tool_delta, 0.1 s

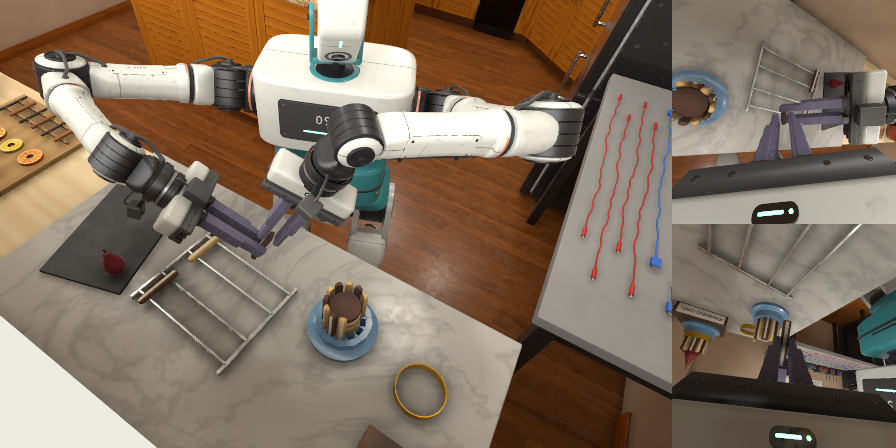R -109 573 416, 76 64 -12, 16 0 99, 14. L -83 534 410, -47 88 7, -87 -47 14, 17. Base. Camera 1618, 4 77 63, 100 -5 0

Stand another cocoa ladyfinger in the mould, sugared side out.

R500500500500500500496 L500500500500500500490 B500500500
